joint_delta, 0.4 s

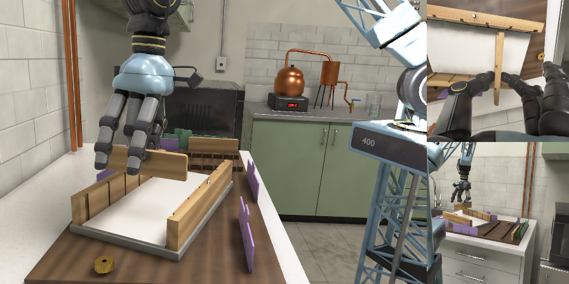R joints 44 40 48 100 147 -53 146, 734 -102 155, 5 5 -100, 64 77 7, 5, tips 0 -16 175, 30 99 175, 0 12 177, -30 94 176. Torso joints 561. Camera 865 461 331, -42 -87 -26, -90 42 6

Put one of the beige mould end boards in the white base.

R417529484445492482582495t500522490i500500500m500466481r500500500
